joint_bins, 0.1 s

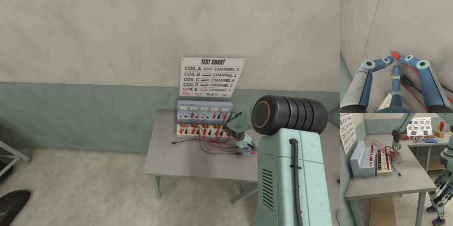R joints 10 41 99 -61 48 -46, 474 -263 44, -7 -67 -74, 7 73 -67, 15, tips 0 -16 147, 14 8 147, -14 8 147. Torso joints 282. Base. Camera 56 215 691, 75 5 -66, 6 -100 0

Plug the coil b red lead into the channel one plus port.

129 129 128 127 127 129 28 128 128 128 128 128 128 128 128 128 128 128 128 128
